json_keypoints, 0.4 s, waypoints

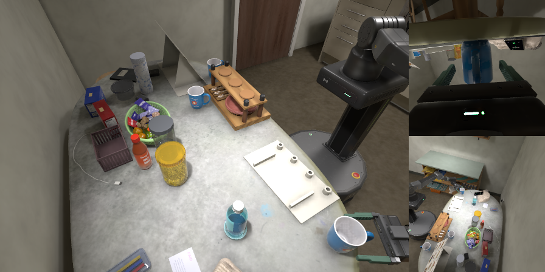R 593 504 58, 85 -50 -14, 50 86 -1, 104. Base. Camera 1053 553 748, -25 -64 -73, -91 41 -5
{"arm": {"points": [490.7, 563.8, 74.9, 561.9, 450.2, 58.7, 624.6, 557.3, 57.9]}, "base": [0.0, 0.0, 0.000]}

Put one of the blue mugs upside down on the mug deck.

{"arm": {"points": [511.5, 551.3, 70.7, 583.3, 437.9, 54.9, 645.4, 545.4, 53.6]}, "base": [0.3, -0.1, 0.000]}
